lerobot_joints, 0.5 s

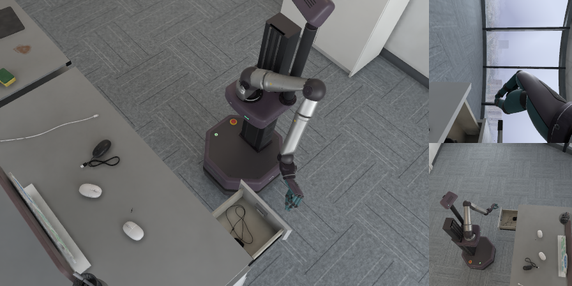R joints -98 61 -31 108 16 -49 -32, 310 541 741, 76 29 -58, -17 95 25, 0, tips 14 38 124, 18 49 125, 6 43 71, -10 40 63, -21 40 57. Torso joints 561. Camera 1077 769 2449, -37 -36 -86, -74 67 4
{"j1.pos": -97.8, "j2.pos": 60.7, "j3.pos": -30.9, "j4.pos": 108.1, "j5.pos": 15.6, "j6.pos": -48.6, "j7.pos": -31.7, "grip.pos": 0, "thumb_x.pos": 14.4, "thumb_y.pos": 38.0, "thumb_z.pos": 123.9, "index_x.pos": 17.9, "index_y.pos": 49.3, "index_z.pos": 125.0, "middle_x.pos": 6.5, "middle_y.pos": 43.3, "middle_z.pos": 70.9, "ring_x.pos": -10.1, "ring_y.pos": 40.5, "ring_z.pos": 62.8, "little_x.pos": -21.2, "little_y.pos": 39.6, "little_z.pos": 56.9, "t1.pos": 561.0}

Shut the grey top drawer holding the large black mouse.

{"j1.pos": -94.9, "j2.pos": 79.3, "j3.pos": -22.3, "j4.pos": 91.6, "j5.pos": 29.2, "j6.pos": -52.7, "j7.pos": -37.9, "grip.pos": 0, "thumb_x.pos": 14.6, "thumb_y.pos": 42.1, "thumb_z.pos": 123.3, "index_x.pos": 17.9, "index_y.pos": 49.2, "index_z.pos": 123.9, "middle_x.pos": 6.5, "middle_y.pos": 43.3, "middle_z.pos": 69.4, "ring_x.pos": -10.1, "ring_y.pos": 41.5, "ring_z.pos": 60.7, "little_x.pos": -21.0, "little_y.pos": 39.3, "little_z.pos": 56.4, "t1.pos": 561.1}
